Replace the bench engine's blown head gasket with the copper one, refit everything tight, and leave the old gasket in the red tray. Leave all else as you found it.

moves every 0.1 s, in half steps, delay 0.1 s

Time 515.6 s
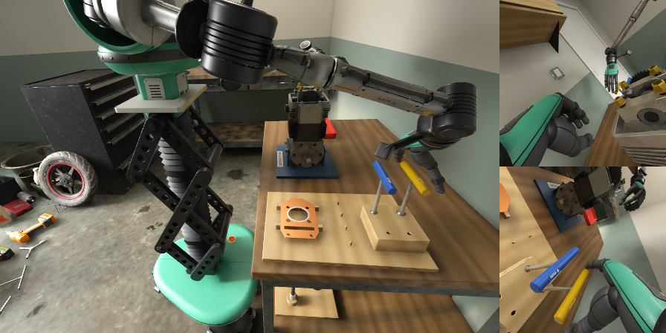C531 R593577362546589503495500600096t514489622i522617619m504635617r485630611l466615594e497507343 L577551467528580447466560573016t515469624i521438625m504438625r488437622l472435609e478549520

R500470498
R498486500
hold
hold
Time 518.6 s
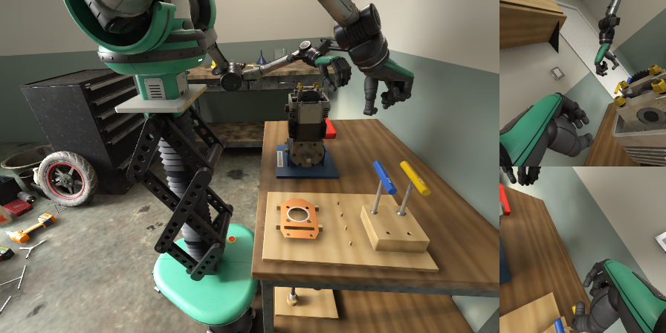C531 R577551390512599496589491544016t517524606i517567607m506544574r490540566l479539560e489470333 L577551468527580447466560573016t515469624i521438625m504438625r488437622l472435609e478549520

R454472589509544509500t501505498i501494498m500500499r500500499l500500499
R447486597507528505500t501512495i502487494m500500497r500500497l500500497
R441496600502516504500t500502499i500498499m500501500r500500499l500500499e534488545
R441500600500512502500t500497502i499506503m500500502r500500501l500500501e537486553
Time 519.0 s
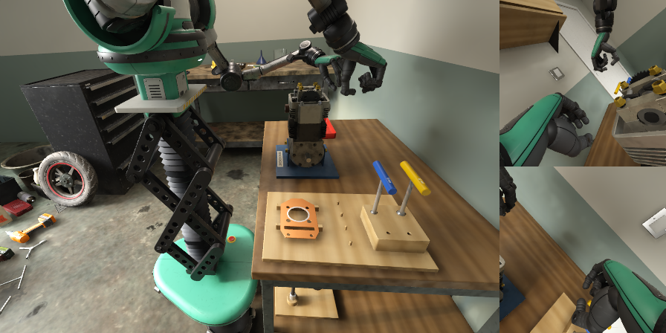C531 R568545407505600500599495515005t518532604i518560605m506543573r490540565l479539559e493471337 L577551467528580447466560573016t515469624i521438625m504438625r488437622l472435609e478549520

R441498602500510500500m500500502e540488563
R441500600500510500500e540496567
R441500600500510500500e539494575
R441500600500510500500e538496583
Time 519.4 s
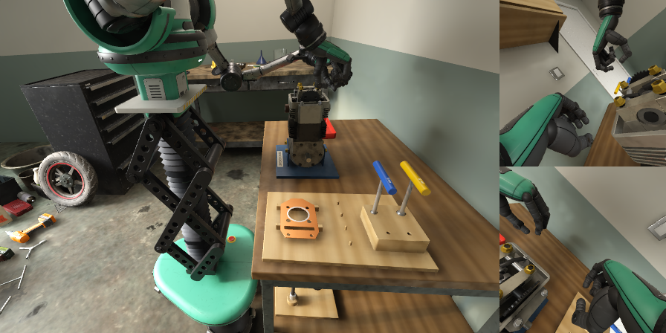C531 R556545427504600500600496507010t517529606i518565608m506544574r490540566l479539560e501469348 L577551467527580447466559573016t515469624i521438625m504438625r488437622l472435609e478549520

R442500596500508500500e532496585
R448500589500508500500e527502582
R462510566e520508564
R479524534502504502500e512512539
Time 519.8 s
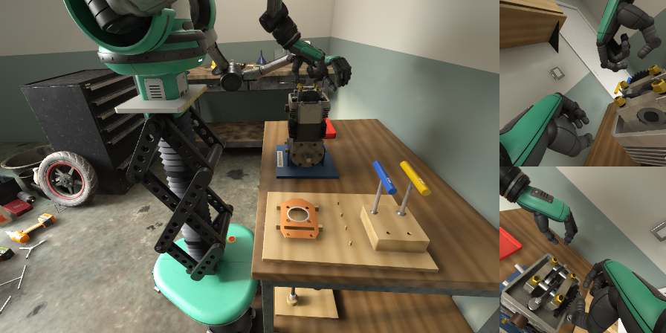C531 R544545448504600499600496500011t518529606i518566608m506544574r490540566l479539560e509469368 L577551468527580447466559573016t515469624i521438625m504438625r488437622l472435609e478549520

R493528509e505512516
R500516500e503508506
Re502504498
hold
